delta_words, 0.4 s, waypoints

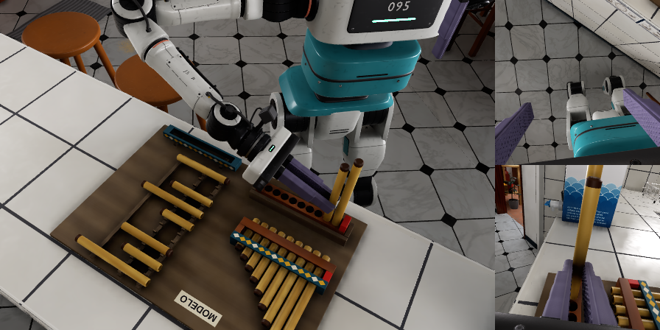R 184 661 453, 81 33 -49, -52 0 -86, 14. L 457 468 693, 0 100 0, -99 0 -17, 128. Base. Camera 1668, 3 77 63, 100 -4 0

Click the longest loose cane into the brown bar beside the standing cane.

R up 4 tipaway 1 tipleft 1 close 14 L up 1 B500500500
